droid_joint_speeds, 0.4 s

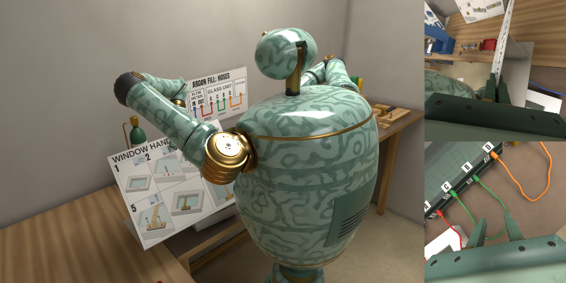R joints 117 52 -130 137 -153 94 -88, 407 -273 171, 43 -25 -87, -50 -86 0, 38. L joints 127 22 -123 95 -112 150 -103, 373 219 325, -49 49 -72, 83 0 -56, 3. Torso joints 401. Base. Camera -460 595 749, 76 -49 -43, -58 -81 -9

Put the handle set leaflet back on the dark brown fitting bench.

[-0.01, 0.00, 0.00, -0.01, -0.01, -0.01, 0.01, 0.66, -0.04, -0.07, 0.05, -0.03, 0.04, -0.01, 0.07, 0.96, 0.003, 0.000, 0.000, 0.000]
